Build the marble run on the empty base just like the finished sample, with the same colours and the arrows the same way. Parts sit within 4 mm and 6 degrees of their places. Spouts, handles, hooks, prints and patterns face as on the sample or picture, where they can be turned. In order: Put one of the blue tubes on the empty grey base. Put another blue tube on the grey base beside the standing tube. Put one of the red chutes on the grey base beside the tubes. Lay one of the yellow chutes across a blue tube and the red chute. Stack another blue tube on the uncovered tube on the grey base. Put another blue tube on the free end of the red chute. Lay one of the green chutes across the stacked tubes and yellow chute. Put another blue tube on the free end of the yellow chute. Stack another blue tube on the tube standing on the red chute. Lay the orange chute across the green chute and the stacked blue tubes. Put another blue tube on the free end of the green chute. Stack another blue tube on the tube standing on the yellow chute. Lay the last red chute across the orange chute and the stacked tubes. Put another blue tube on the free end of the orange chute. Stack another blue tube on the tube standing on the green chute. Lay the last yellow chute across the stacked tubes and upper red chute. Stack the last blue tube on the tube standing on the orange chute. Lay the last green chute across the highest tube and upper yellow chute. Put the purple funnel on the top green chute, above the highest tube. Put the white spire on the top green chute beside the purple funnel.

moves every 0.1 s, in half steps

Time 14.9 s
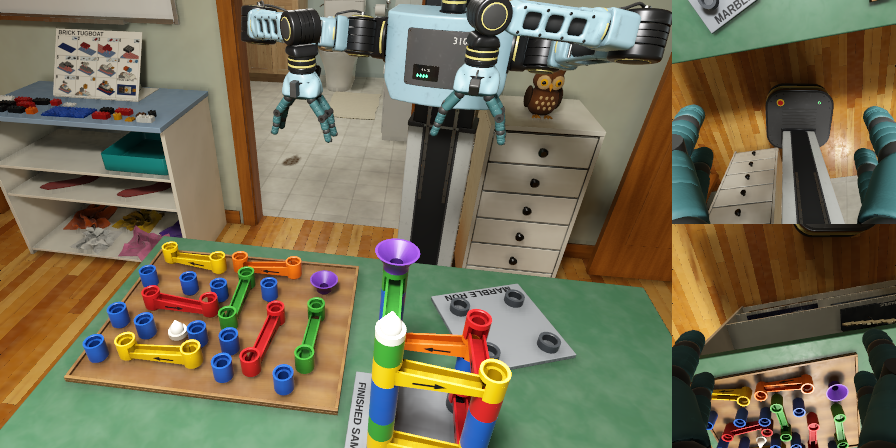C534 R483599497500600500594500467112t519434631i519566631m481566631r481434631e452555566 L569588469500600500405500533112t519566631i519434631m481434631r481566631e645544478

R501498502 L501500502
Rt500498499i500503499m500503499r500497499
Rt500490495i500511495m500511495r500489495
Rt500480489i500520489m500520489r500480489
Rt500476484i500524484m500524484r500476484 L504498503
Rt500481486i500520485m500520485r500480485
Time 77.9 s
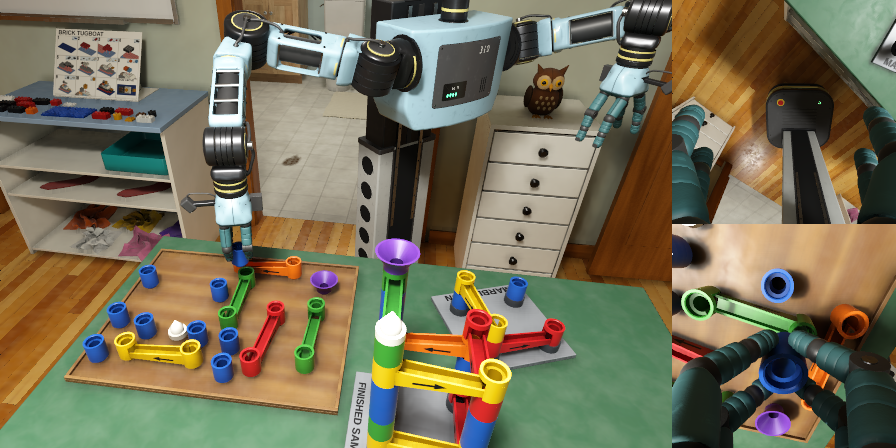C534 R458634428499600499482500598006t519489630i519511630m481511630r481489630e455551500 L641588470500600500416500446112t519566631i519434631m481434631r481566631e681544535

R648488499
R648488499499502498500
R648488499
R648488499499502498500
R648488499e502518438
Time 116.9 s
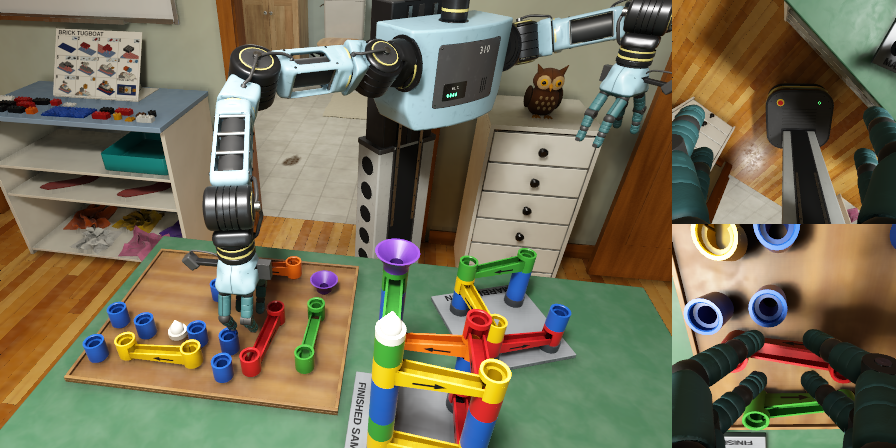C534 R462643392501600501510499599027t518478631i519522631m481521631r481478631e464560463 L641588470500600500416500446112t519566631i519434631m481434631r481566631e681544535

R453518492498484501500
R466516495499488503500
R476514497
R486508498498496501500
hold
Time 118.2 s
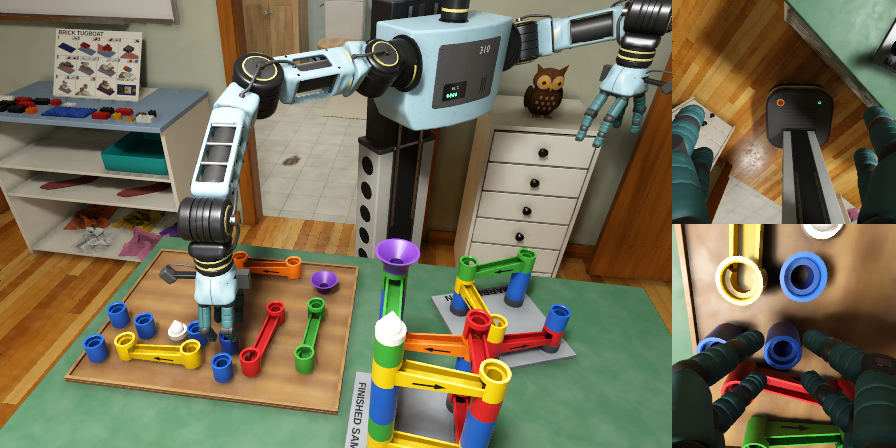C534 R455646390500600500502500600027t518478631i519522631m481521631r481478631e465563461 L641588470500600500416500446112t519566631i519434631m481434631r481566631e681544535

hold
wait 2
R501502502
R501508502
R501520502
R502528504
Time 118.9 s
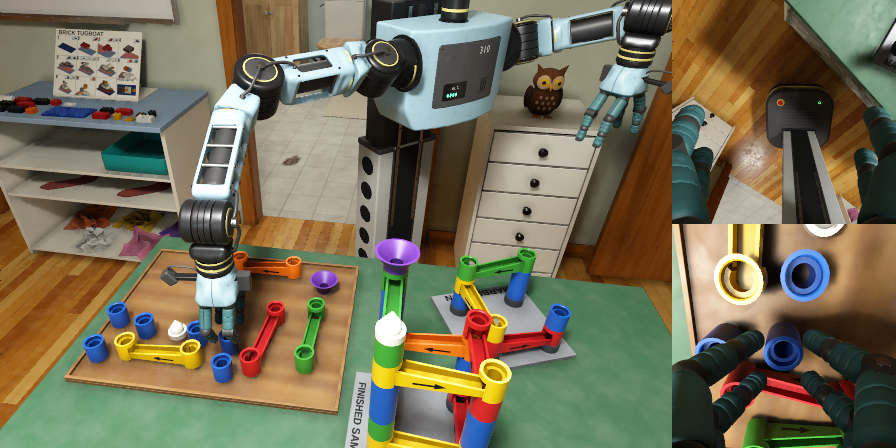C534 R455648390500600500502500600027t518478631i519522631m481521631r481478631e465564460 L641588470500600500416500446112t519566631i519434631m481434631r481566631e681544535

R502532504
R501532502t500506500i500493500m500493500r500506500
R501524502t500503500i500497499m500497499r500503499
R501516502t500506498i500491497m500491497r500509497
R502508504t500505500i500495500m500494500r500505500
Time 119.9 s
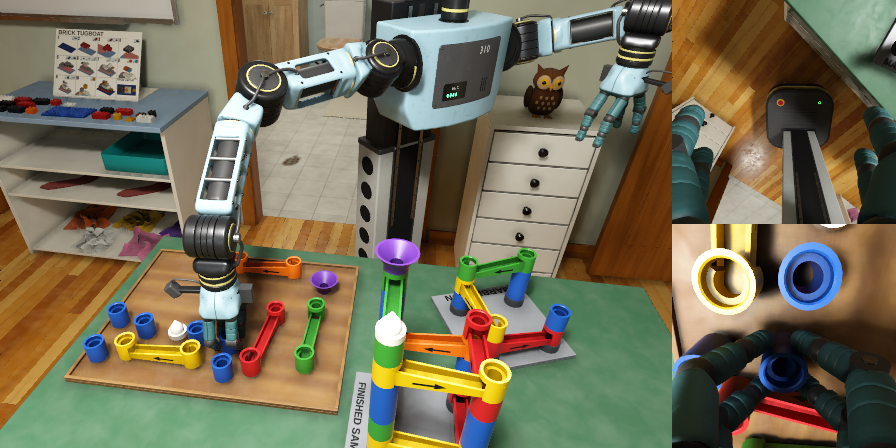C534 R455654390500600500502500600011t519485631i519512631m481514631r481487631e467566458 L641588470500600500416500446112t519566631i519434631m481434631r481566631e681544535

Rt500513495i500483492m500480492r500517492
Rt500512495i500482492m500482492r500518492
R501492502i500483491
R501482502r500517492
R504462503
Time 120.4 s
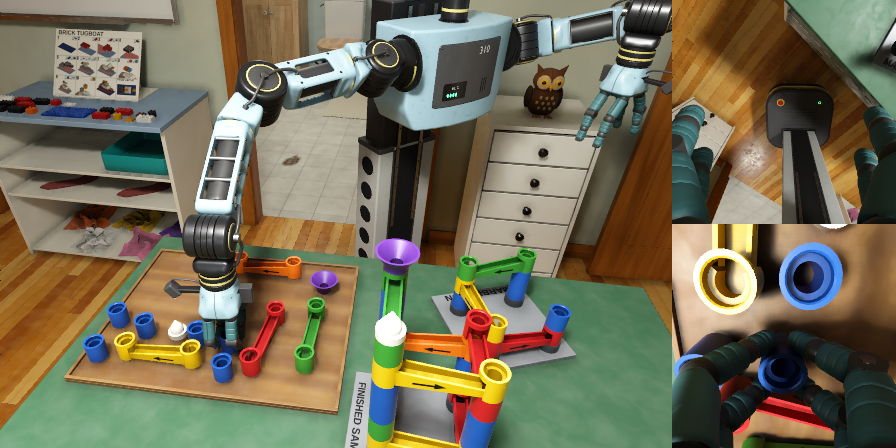C534 R455654390500600500502500600006t519488630i519510630m481510630r481488630e466566458 L641588470500600500416500446112t519566631i519434631m481434631r481566631e681544535

R507440505i500484492
R523422511
R547408517
R575414524
R603434530
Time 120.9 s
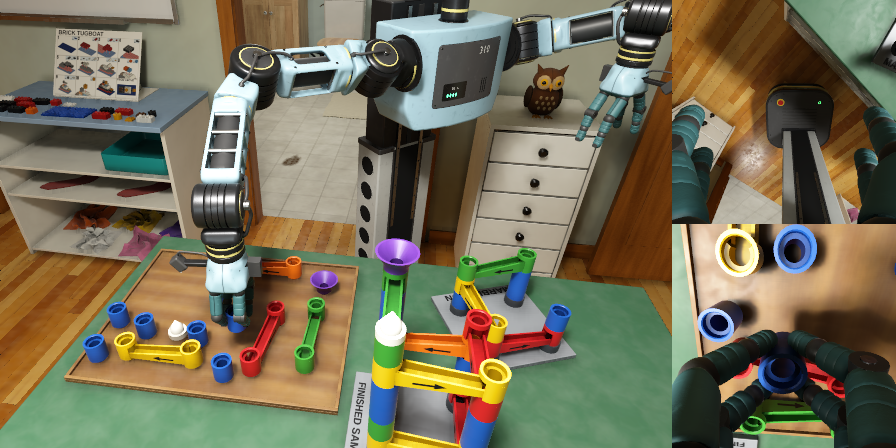C534 R461639392500600500502500600006t519488630i519511630m481510630r481488630e463559464 L641588470500600500416500446112t519566631i519434631m481434631r481566631e681544535

R624458531500498500500
R637474531e496496509
R640482527
R642484524
R642484519
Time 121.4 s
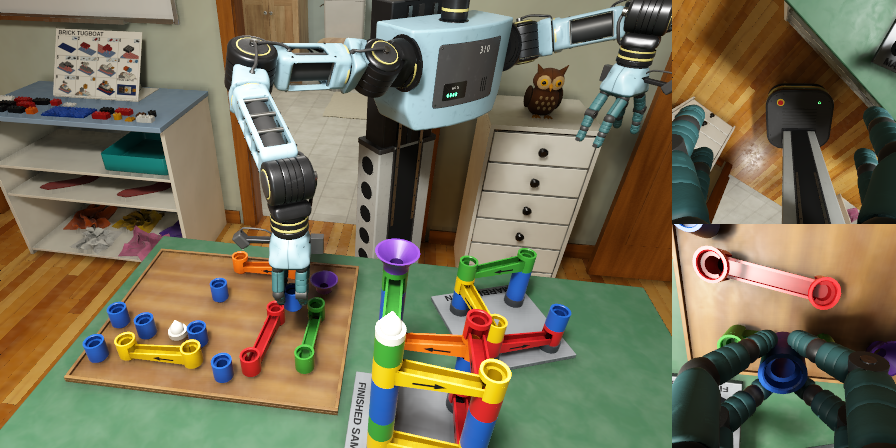C534 R487633397499600500501500600006t519488630i519511630m481510630r481488630e462557466 L641588470500600500416500446112t519566631i519434631m481434631r481566631e681544535

R645484516
R644484509
R644484505
R644484500499498498500
R643482494
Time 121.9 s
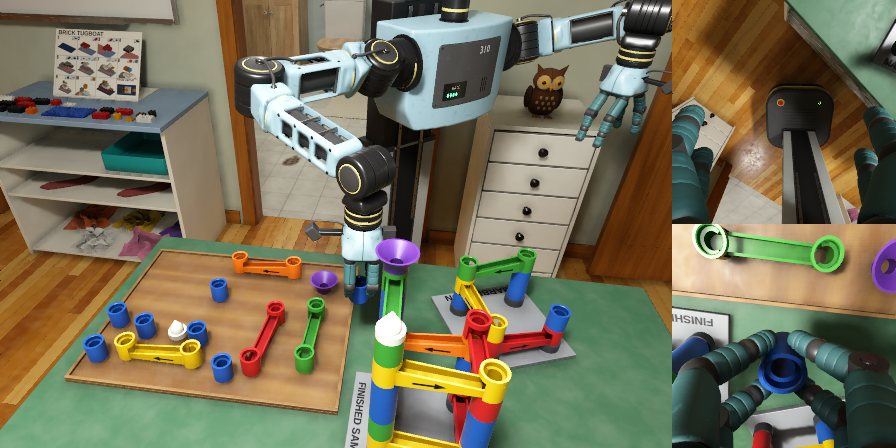C534 R515630398499600500501500600006t519488630i519511630m481510630r481488630e468564457 L641588470500600500416500446112t519566631i519434631m481434631r481566631e681544535

R641482491499498498500
R641482486
R639484483
R637484477
R628484477
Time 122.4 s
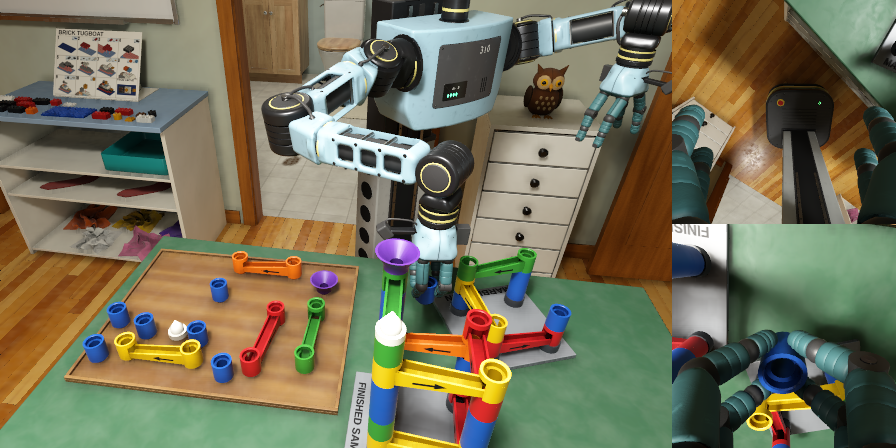C534 R543627395500600500500500600006t519488630i519510630m481510630r481488630e484575443 L641588470500600500416500446112t519566631i519434631m481434631r481566631e681544535

R616486477
R601486478e592514460
R588488480e586502465
R573490481e574500473
R561492482497498499500
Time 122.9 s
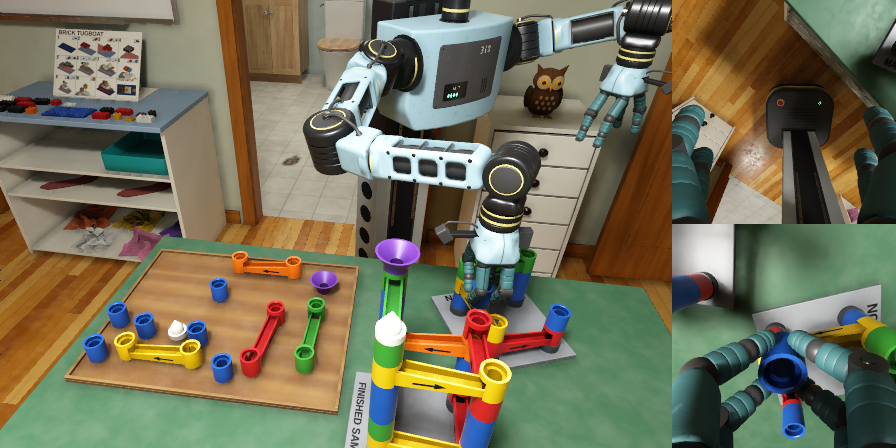C534 R564625390500600500500500600006t519488630i519510630m481510630r481488630e502579434 L641588470500600500416500446112t519566631i519434631m481434631r481566631e681544535

R546494488
R534494492
R520496494
R511496499500500500500
hold
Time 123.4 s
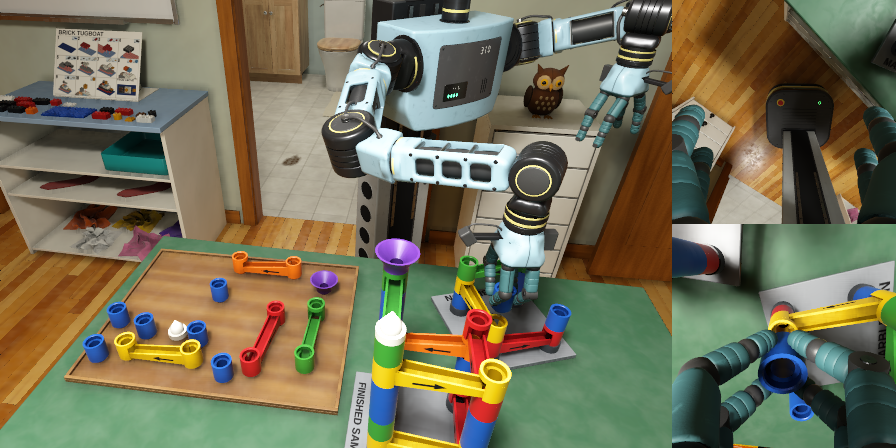C534 R571624387500600500499500600006t519488630i519510630m481510630r481488630e509579432 L641588470500600500416500446112t519566631i519434631m481434631r481566631e681544535

hold
hold
R499506503
R498514501
R498526501499500498500i501485493m501484492r501517492
R498532501
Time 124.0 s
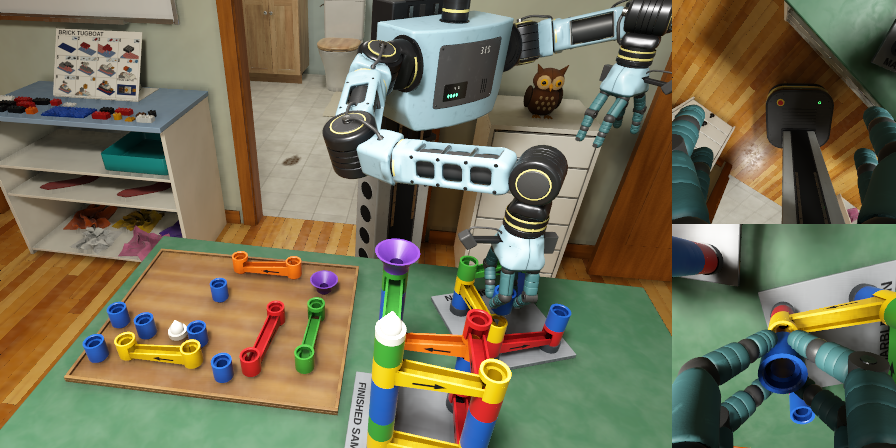C534 R571626387500600500499500600006t519488630i519511630m481510630r481488630e509579432 L641588470500600500416500446112t519566631i519434631m481434631r481566631e681544535

R499532503
R499528503
R499524503
R501520502
R501518502
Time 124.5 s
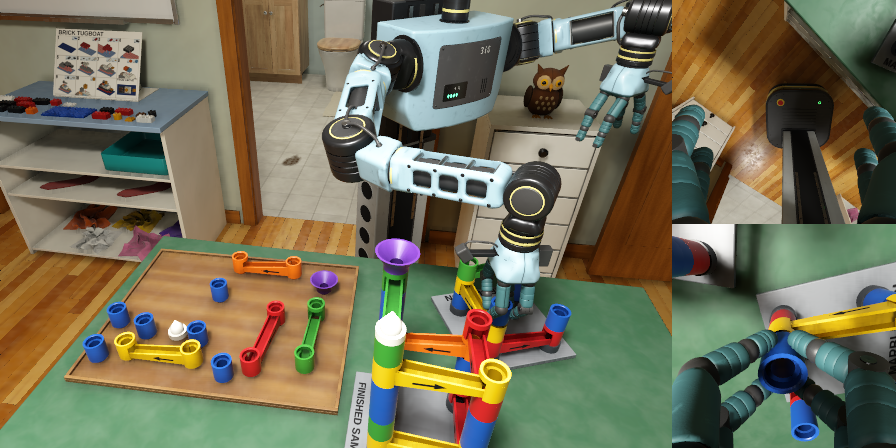C534 R571632387500600500499500600006t519488630i519511630m481510630r481488630e509581433 L641588470500600500416500446112t519566631i519434631m481434631r481566631e681544535

R501518502
R501522502
R498522501
R498520501
R498518501
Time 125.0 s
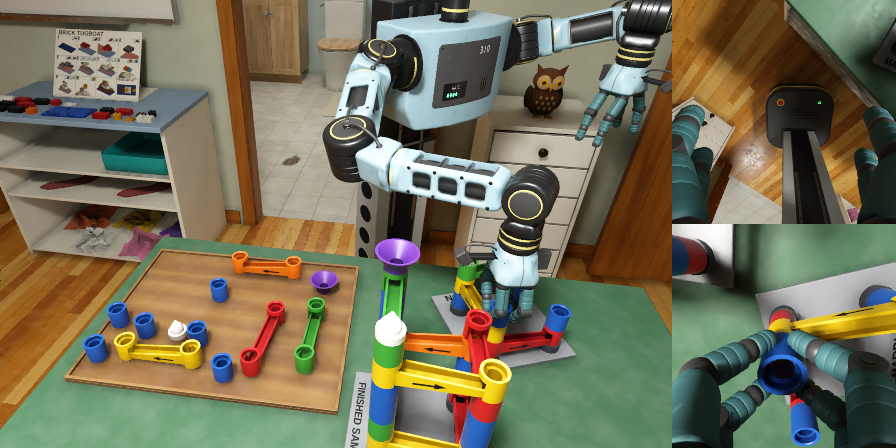C534 R571634387501600499499501600006t519488630i519510630m481510630r481489630e509582433 L641588471500600500416500446112t519566631i519434631m481434631r481566631e681544535

R498512501
R498504501
hold
hold
hold
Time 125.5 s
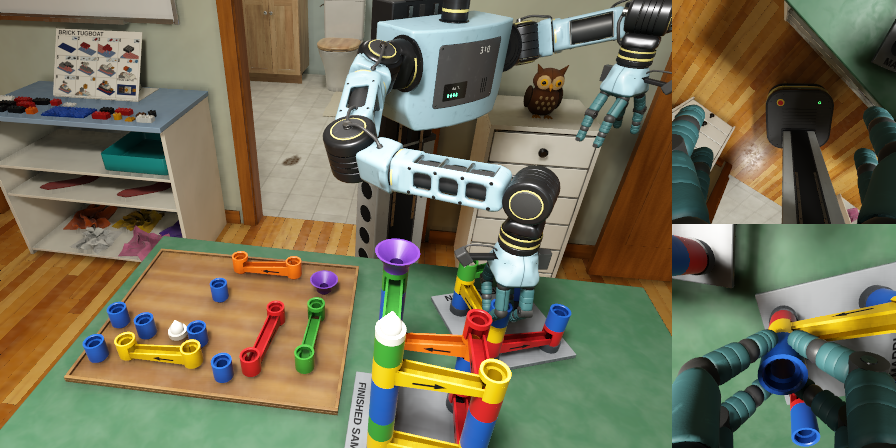C534 R571634387501600499499501600006t519488630i519511630m481510630r481489630e509582433 L641588470500600500416500446112t519566631i519434631m481434631r481566631e681544535

hold
R499504503t500505498i500492497m500492497r500508497
R499502503t500501500i500501500m500501500r500501500
Rt500498500i500502500m500502500r500498500
R498500501t500496500i500504500m500504500r500496500
R499500503t499489500i500511500m500512500r500489500
R499496503t499486500i500514500m500515500r500486500
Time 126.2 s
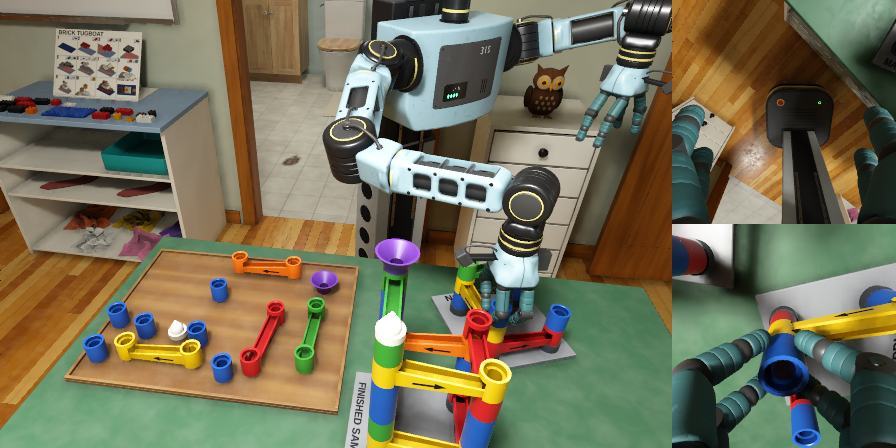C534 R571634387500600500499500600021t519481630i519518630m481518630r481482630e509582433 L641588470500600500416500446112t519566631i519434631m481434631r481566631e681544535

R499484503t499490501i500512501m500512501r500489501
R499472503t500496501i500506501m500506501r500495501
R496450505m500501501
R486434507500498500500t500504500i500496500m500496500r500504500
R452436516500492500500t500504499i500494499m500494499r500507499
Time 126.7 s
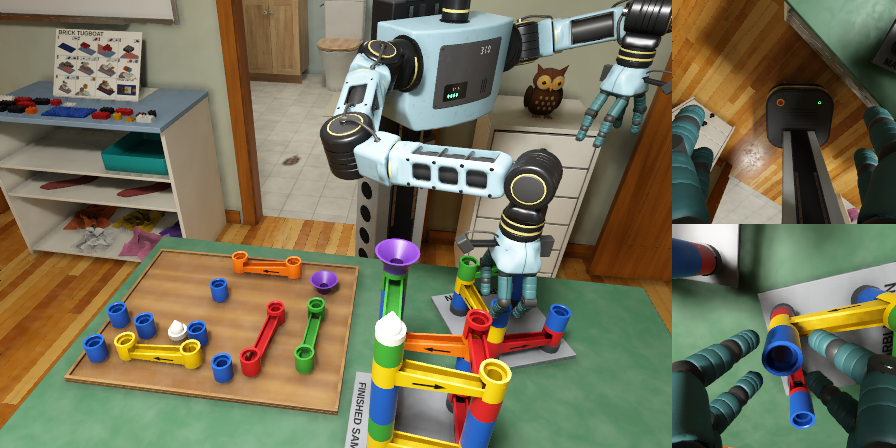C534 R570626388501600499499501600033t519476631i519525631m481524631r481476631e508580433 L641588470500600500416500446112t519566631i519434631m481434631r481566631e681544535

R414452526500486500500t500513496i500480494m500480494r500521493
R385478534500482500500t500505499i500493498m500493498r500508498
R368498541501480502500t500512497i500483494m500483494r500517494
R364514542501478502500t500495502i500508503m500509503r500490503
R363522543501478502500t500494502
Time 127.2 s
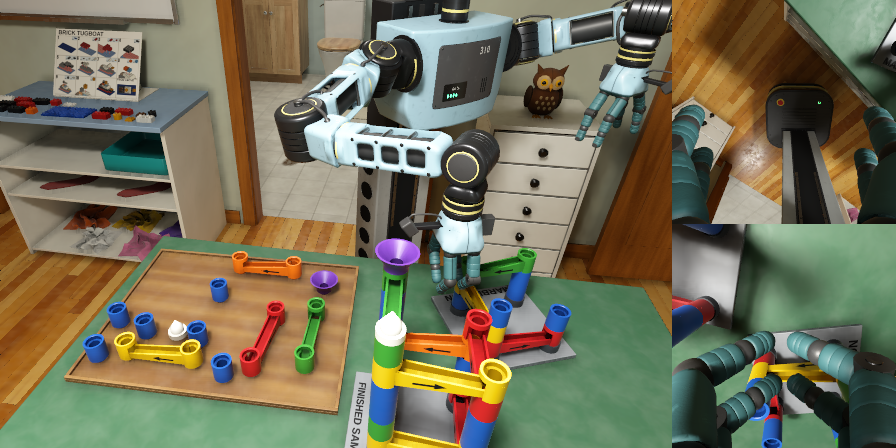C534 R547623394501600499486501599013t519484629i519513628m481513628r481488628e488575440 L641588470500600500416500446112t519566631i519434631m481434631r481566631e681544535

R363526543501476502500m500512504
R363526543501478502500r500494502
R363526543503478501500
R363526543503478501500
R363524543501478502500
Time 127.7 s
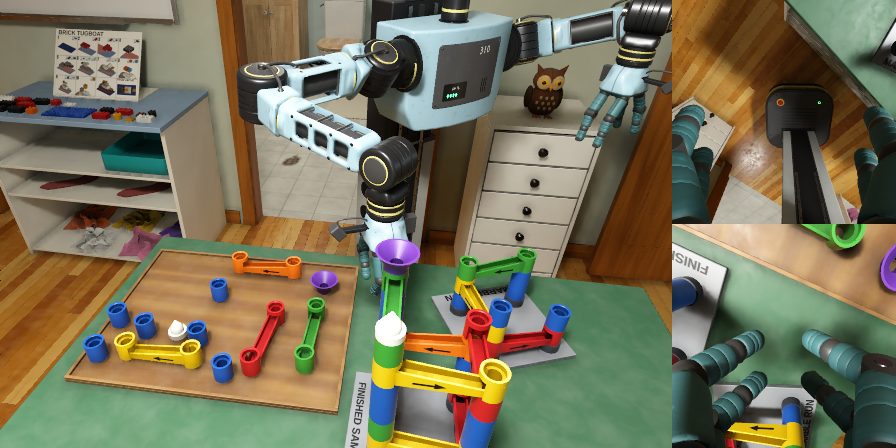C534 R519629402501600500471501596027t519478631i519521631m481521631r481478631e468565456 L641588470500600500416500446112t519566631i519434631m481434631r481566631e681544535

R364524542500478500500
R364524542500478500500
R364526542500478500500
R362526542501478502500e477454570
R362526542501478502500e482464565
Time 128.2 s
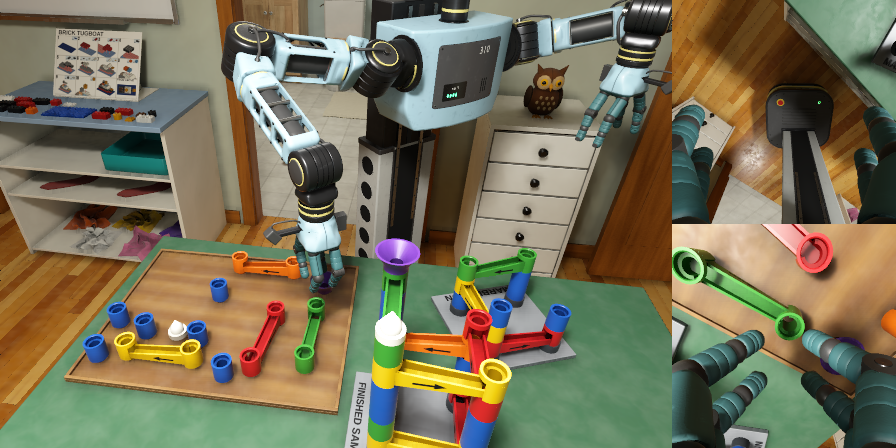C534 R491635410501600500456501590027t519478631i519521631m481522631r481478631e460552472 L641588470500600500416500446112t519566631i519434631m481434631r481566631e681544535

R364524541501478502500e485472559
R364524542501478502500e489478553
R366524541498480501500
R371524541498480501500
R380522539499480503500
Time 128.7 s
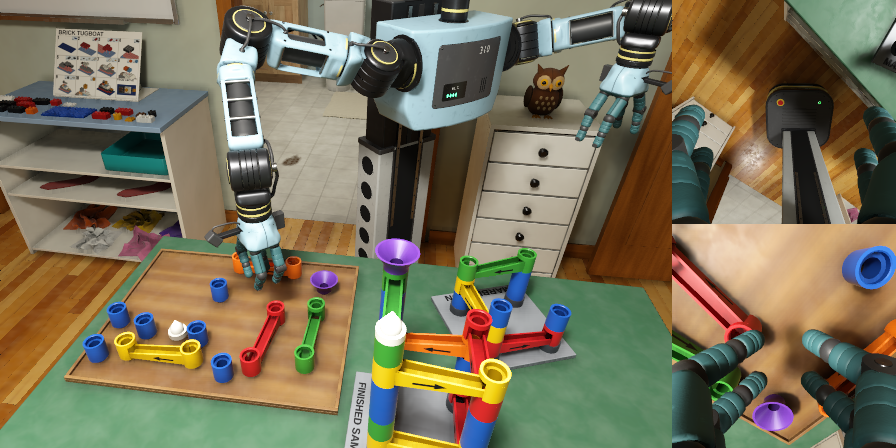C534 R465640417501600499444501583027t519478631i519521631m481522631r481478631e458547483 L641588470500600500416500446112t519566631i519434631m481434631r481566631e681544535

R392520535501482502500
R405520530501484502500
R419520526501486502500
R434520520
R448518517498492501500
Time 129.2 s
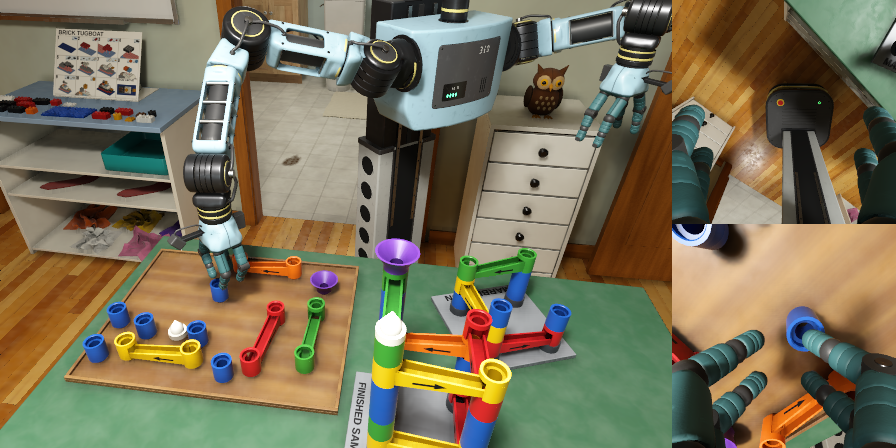C534 R447644422501600500436500577027t519478631i519521631m481522631r481478631e457548486 L641588470500600500416500446112t519566631i519434631m481434631r481566631e681544535

R464516514
R476514510498496501500
R488508506
hold
hold
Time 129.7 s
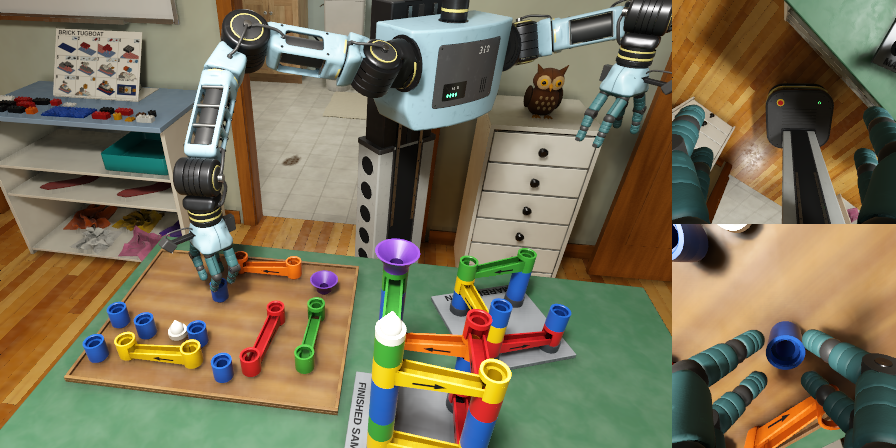C534 R443647424500600499434501575027t519478631i519521631m481522631r481478631e457549486 L641588470500600500416500446112t519566631i519434631m481434631r481566631e681544535

hold
R499502503
R500510504
R500520504501500502500
R502528504
R502532504
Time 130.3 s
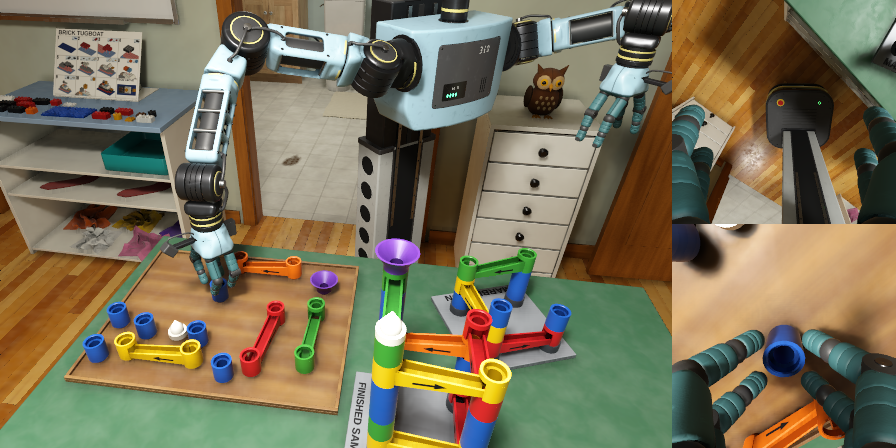C534 R443650424500600500434500575027t519478631i519521631m481522631r481478631e457550485 L641588470500600500416500446112t519566631i519434631m481434631r481566631e681544535

R502530504t500505500i500494500m500494500r500506500
R499522503500500500500t500503500i500498499m500498499r500503499
R499514503t500505499i500492498m500492498r500509498
R501508502t500504500i500495500m500495500r500505500
Ri500497501m500497501e498508501
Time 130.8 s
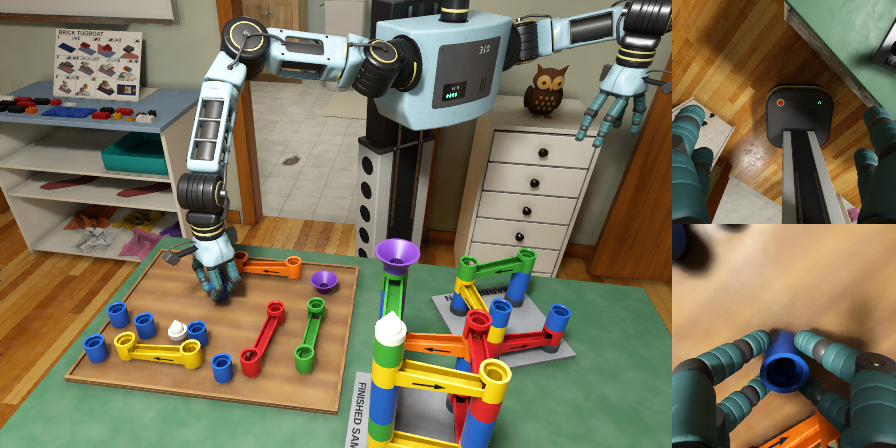C534 R443654424500600500434500575015t519484630i519515630m481515630r481486630e457552483 L641588470500600500416500446112t519566631i519434631m481434631r481566631e681544535

Rt500503501i500498501m500498501r500503501
Rt500504500i500496500m500496500r500504500
Rt500504500i500496500r500501500
Rt500504498i500493497m500493497r500507497
Rt500508496i500486494m500487494r500514493
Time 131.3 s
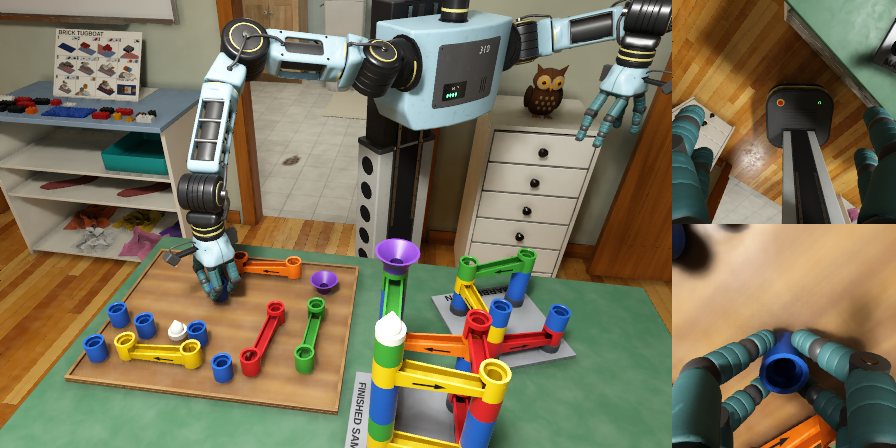C534 R443654424500600500434500575009t519487631i519513631m481513631r481487631e457552483 L641588470500600500416500446112t519566631i519434631m481434631r481566631e681544535

Rt500511494i500481490m500482491r500520490
R501492502t500510495i500483492r500518491
R502480504
R506460504r500517492
R514436502t499508497m500484493
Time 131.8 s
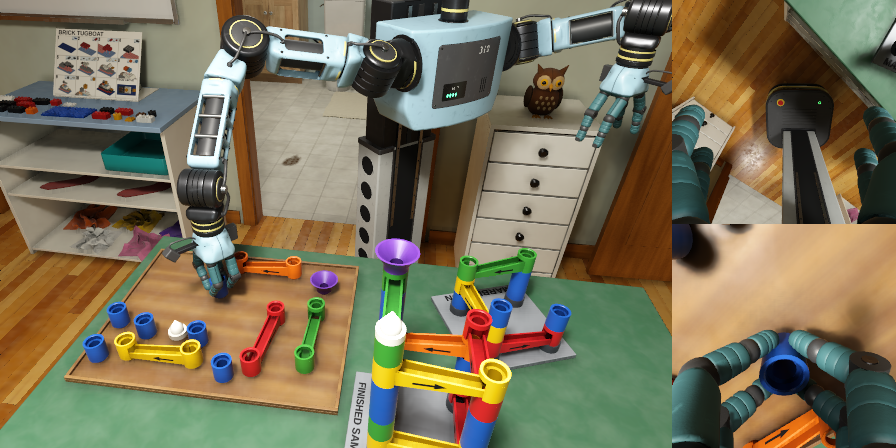C534 R443651424500600500434500575006t519489629i519511630m481511630r481489630e456551484 L641588470500600500416500446112t519566631i519434631m481434631r481566631e681544535

R531416495
R556404491
R585412486e505470522
R612434481
R632456477
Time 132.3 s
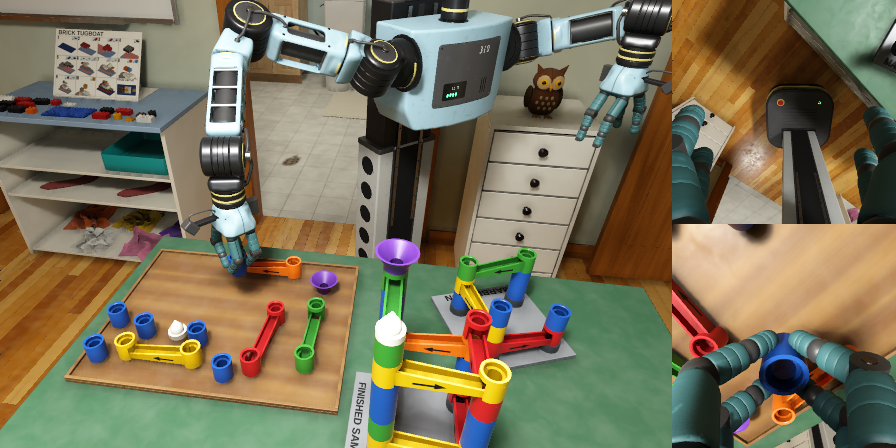C534 R458635421499600500434500575006t519489630i519511630m481511630r481489630e457544489 L641588470500600500416500446112t519566631i519434631m481434631r481566631e681544535

R642470475
R646474474501498497500
R646476474
R646476477
R645476475
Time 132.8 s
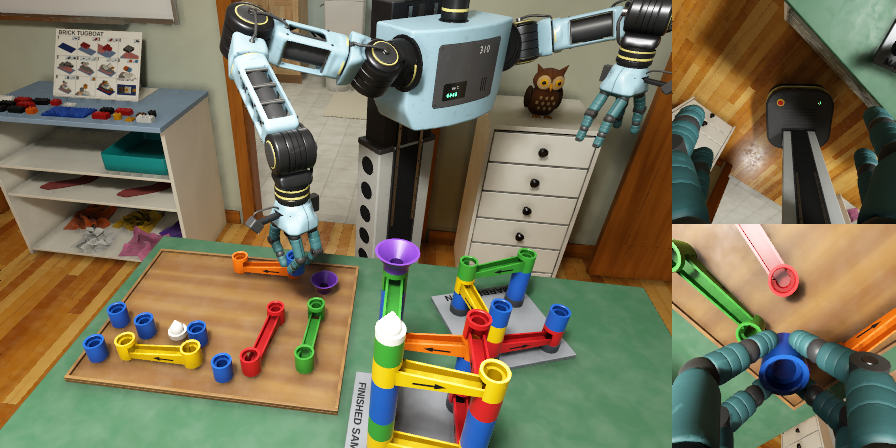C534 R486630416500600500434500575006t519489630i519511630m481511630r481489630e459545482 L641588470500600500416500446112t519566631i519434631m481434631r481566631e681544535

R645476475e513544428
R646476474e516556422
R645476475
R645474475
R645474475
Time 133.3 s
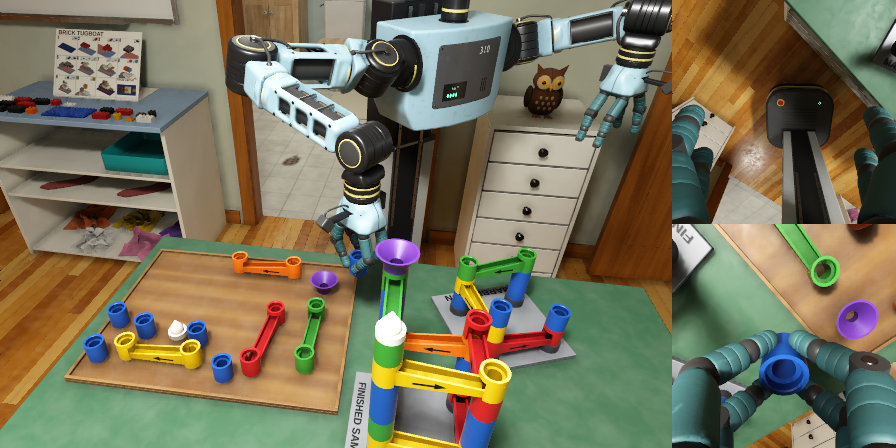C534 R515626410500600500433499575006t519489630i519511630m481511630r481489630e462555466 L641588470500600500416500446112t519566631i519434631m481434631r481566631e681544535

R646476474
R645476475
R645476475
R645474475497498499500
R646476477e621562416
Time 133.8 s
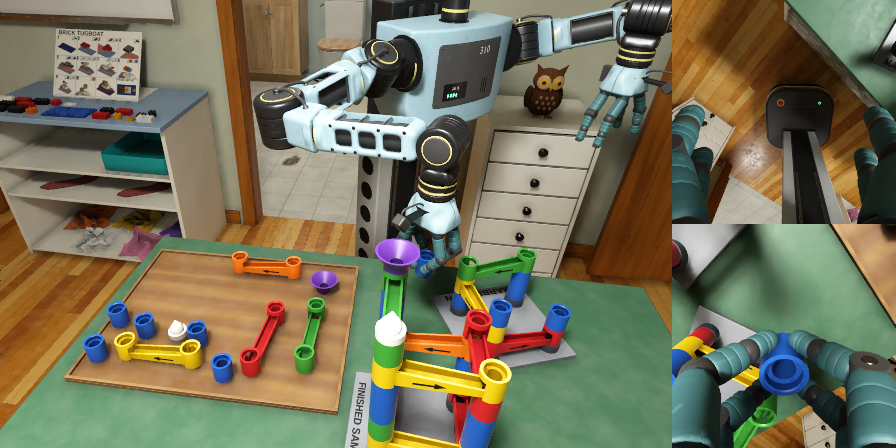C534 R544621404500600501433500574006t519489630i519511630m481511630r481489630e478573447 L641588470500600500416500446112t519566631i519434631m481434631r481566631e681544535

R647476476e630546425
R647476476
R646482477
R644494478
R635506478
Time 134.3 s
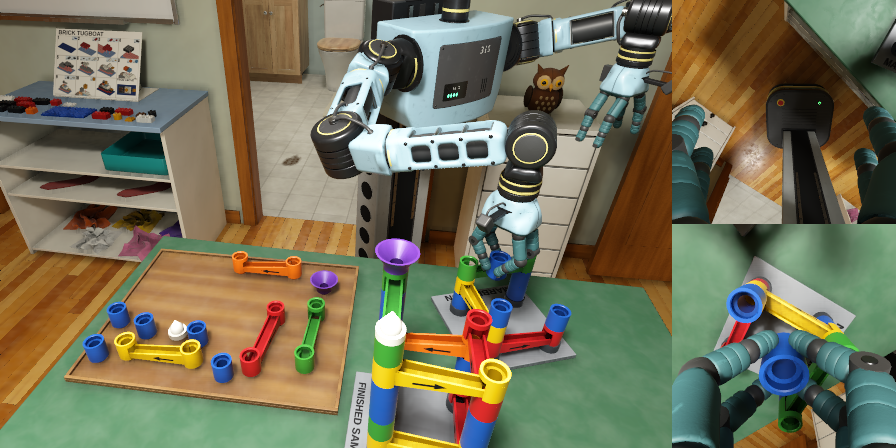C534 R573618399500600501433499574006t519489630i519511630m481511630r481489630e505580434 L641588470500600500416500446112t519566631i519434631m481434631r481566631e681544535

R624518479
R610522482
R596526485
R579522487499498498500
R564520490
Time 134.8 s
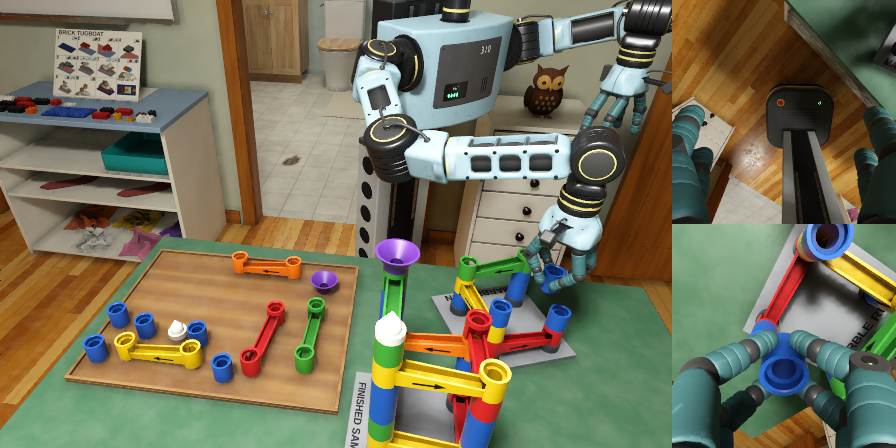C534 R594622395500600501433499574006t519489630i519511630m481511630r481489630e527580432 L642588470500600500416500446112t519566631i519434631m481434631r481566631e681544535

R547514492
R533512494
R521506496
hold
hold
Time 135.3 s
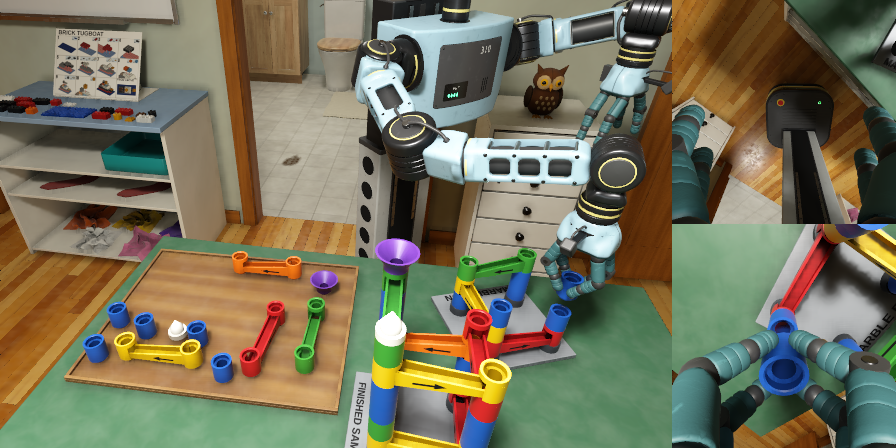C534 R600624394500600501432500574006t519489630i519511630m481511630r481489630e535580432 L642588470500600500416500446112t519566631i519434631m481434631r481566631e681544535

R501500502
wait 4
R496498502
hold
hold
hold
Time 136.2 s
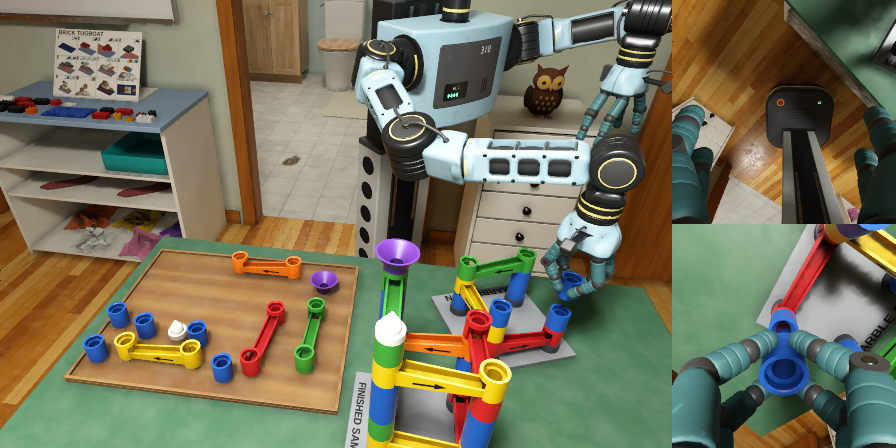C534 R600624394500600500432500574006t519489630i519511630m481511630r481489630e534580432 L642588470500600500416500446112t519566631i519434631m481434631r481566631e681544535

R498504501
R498512501
R496522502498500501500
R496530502
R498532501
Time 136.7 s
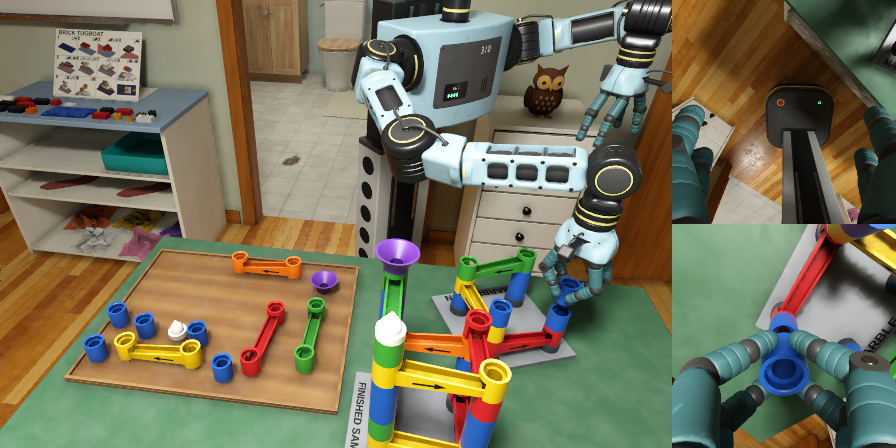C534 R600628394500600500432500574006t519489630i519511630m481511630r481489630e534581433 L642588470500600500416500446112t519566631i519434631m481434631r481566631e681544535

R498530501
R498526501
R498520501
R499518503
R499516503
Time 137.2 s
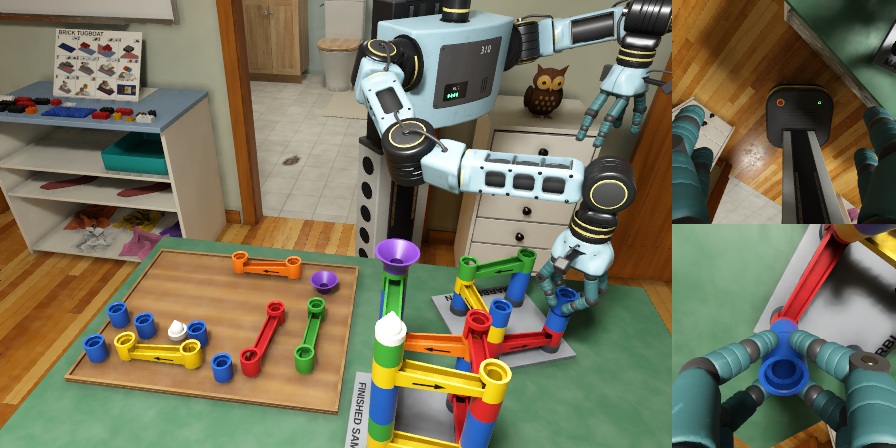C534 R600633393500600500432500574006t519489630i519511630m481511630r481489630e534583433 L641588470500600500416500446112t519566631i519434631m481434631r481566631e681544535

R499518503
R499522503
R498522501
R498520501
R496520502
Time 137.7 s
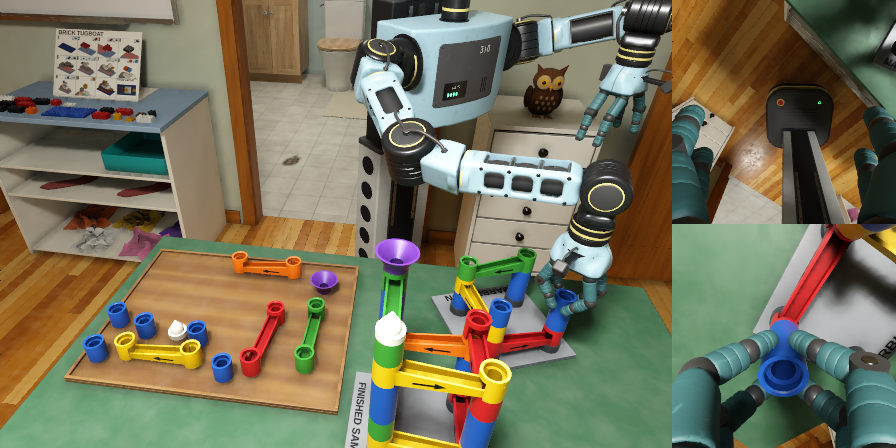C534 R600634394500600499432501574006t519489630i519511630m481511630r481489630e535584433 L641588471500600500416500446112t519566631i519434631m481434631r481566631e681544535

hold
R498512501
R498506501
hold
hold
R496506502
